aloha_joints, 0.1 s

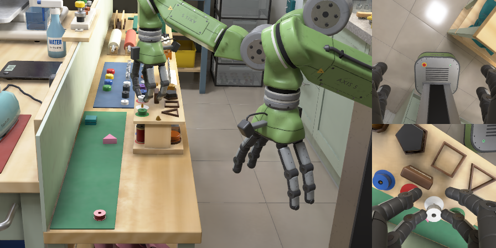R joints 56 -16 57 71 121 146 -23, 300 -521 132, 0 -1 -100, 2 100 -1, 31, tips 18 -24 147, 18 24 146, -18 17 147, -18 -18 148. L joints -27 -34 77 69 120 147 -122, 387 38 162, 0 0 -100, 0 -100 0, 126, tips 18 74 147, 18 -74 147, -18 -74 147, -18 74 147. Torso joints 771. Base. Camera 1023 626 636, -55 -74 -40, -81 58 4
[-0.479, -0.589, 1.352, 1.199, 2.099, 2.574, -2.135, 1.00, 0.018, 0.074, 0.147, 0.018, -0.074, 0.147, -0.018, -0.074, 0.147, -0.018, 0.074, 0.147, 0.974, -0.274, 0.989, 1.244, 2.116, 2.550, -0.410, 0.25, 0.018, -0.024, 0.147, 0.018, 0.024, 0.146, -0.018, 0.017, 0.147, -0.018, -0.018, 0.148, 0.771, 0.000, 0.000, 0.000]

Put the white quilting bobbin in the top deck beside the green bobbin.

[-0.479, -0.587, 1.352, 1.197, 2.099, 2.574, -2.135, 1.00, 0.018, 0.074, 0.147, 0.018, -0.074, 0.147, -0.018, -0.074, 0.147, -0.018, 0.074, 0.147, 0.971, -0.268, 0.960, 1.255, 2.133, 2.523, -0.389, 0.25, 0.018, -0.023, 0.147, 0.018, 0.023, 0.146, -0.018, 0.010, 0.145, -0.018, -0.011, 0.145, 0.771, 0.000, 0.000, 0.000]
